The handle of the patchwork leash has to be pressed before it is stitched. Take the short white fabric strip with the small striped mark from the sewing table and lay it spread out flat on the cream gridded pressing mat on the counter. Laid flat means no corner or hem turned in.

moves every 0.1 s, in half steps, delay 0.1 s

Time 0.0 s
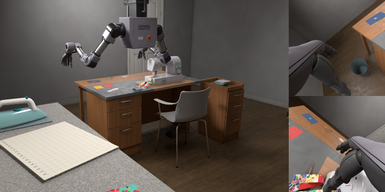C516 R494601991500600500442500581096t515488623i526605624m505606625r484606622l460602603e554591917 L316607895500600500558500419096t515512623i526395624m505394625r484394622l460398603e384587823

hold
Rm500498500
Rm500481499r501490501l500498501
Rm500456485r504458494l505476507
Rm500445462r505437467l511447495
Ri500499500m500460457r503450447l512441467
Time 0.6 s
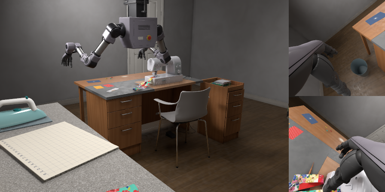C516 R494601991500600500442500581085t515488623i526605624m505571617r487575620l464586609e554591917 L316607895500600500558500419096t515512623i526395624m505394625r484394622l460398603e384587823

Rm500484470r501479455l507463454
Rm500496488l501491467
Ri500501500m500499494r500501493l499502485
Rm500500495l500501494
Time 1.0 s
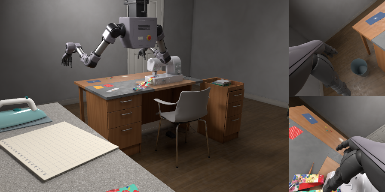C516 R494601991500600500442500581071t515488623i526604624m505543579r489540568l473537564e554591917 L316607895500600500558500419096t515512623i526395624m505394625r484394622l460398603e384587823

B499503505
B497512518
Rl500500499 B494523536
B491533551
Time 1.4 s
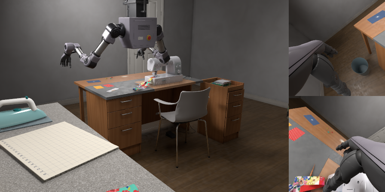C516 R488600990500600500439500579072t515488623i526605625m505544574r489540566l473538560e551591917 L312607888500600500561500421096t515512623i526395624m505394625r484394622l460398603e383587819

B489540563
B488544569
B488542566
B489538561
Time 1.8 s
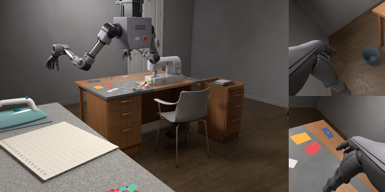C516 R448601973500600500426500567072t515488623i526605625m505544574r489540566l473538559e527591913 L295607840500600500574500433096t515512623i526395624m505394625r484394622l460398603e378587789

B491531550
B494521533
B498509514
hold
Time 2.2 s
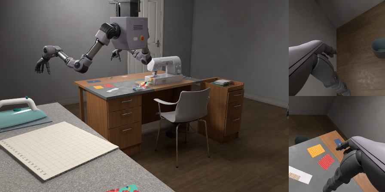C516 R424601956500600500418500557072t515488623i526605625m505544574r489540566l473538559e506591907 L288607805500600500582500443096t515512623i526395624m505394625r484394622l460398603e377587762

hold
hold
hold
hold
